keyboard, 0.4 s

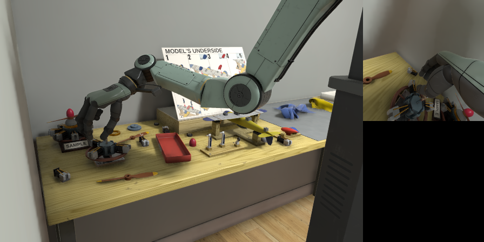R -247 294 758, -28 95 -15, -72 -31 -62, 28, tips 19 33 148, 31 79 150, 9 80 150, -14 49 80. Camera 1196, 1 31 95, 100 -2 0

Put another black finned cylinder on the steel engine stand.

> a49 f19 s68 i9 q8 l3
